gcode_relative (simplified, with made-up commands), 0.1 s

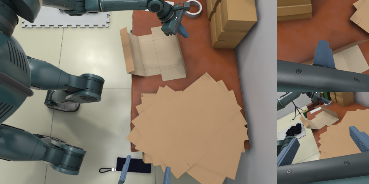R 477 -106 592, 3 96 -27, 99 -6 -12, 110. L 535 444 459, 69 -6 -73, -17 -98 -7, 0. Camera 450 -95 1261, -7 29 -95, 98 21 -1

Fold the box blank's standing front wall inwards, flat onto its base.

T2 G91 G1 X4.1 Y-0.8 Z-4.0 A-0.3 B0.5 C1.0 S0.0
